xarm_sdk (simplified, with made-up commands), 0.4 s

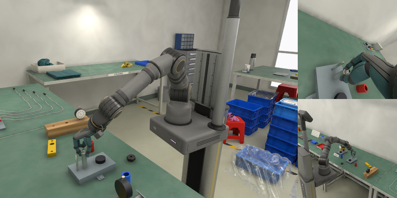R 583 91 887, 0 0 -100, 70 -71 0, 6, tips 11 26 105, 15 50 105, 5 38 58. Base. Camera 744 762 1324, -52 -79 -32, -84 54 3
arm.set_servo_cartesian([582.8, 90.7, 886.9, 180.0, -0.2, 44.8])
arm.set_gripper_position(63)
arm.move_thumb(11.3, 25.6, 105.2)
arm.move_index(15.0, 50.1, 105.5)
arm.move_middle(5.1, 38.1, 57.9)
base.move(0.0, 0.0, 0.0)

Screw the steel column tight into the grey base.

arm.set_servo_cartesian([582.7, 91.1, 887.1, 180.0, -0.3, 44.8])
arm.set_gripper_position(130)
arm.move_thumb(14.5, 21.4, 104.6)
arm.move_index(12.7, 55.9, 105.8)
arm.move_middle(5.1, 38.0, 57.0)
base.move(-0.1, 0.0, 0.0)
